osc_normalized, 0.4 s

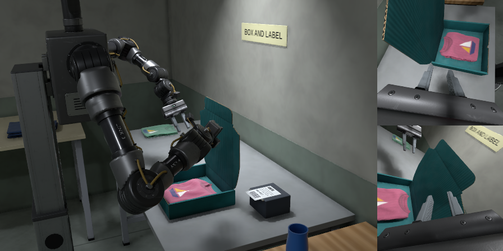R 491 -138 310, 61 75 -26, 58 -20 79, 35. L 489 221 234, 22 -58 -78, -97 -6 -23, 35. Base. Camera -38 -1381 781, 31 90 -30, 94 -34 -4

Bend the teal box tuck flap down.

[0.021, -0.057, 0.110, 0.262, 0.198, 0.221, 0.28, 0.073, 0.044, 0.075, -0.129, 0.070, -0.025, 0.28, 0.000, 0.000, 0.000]
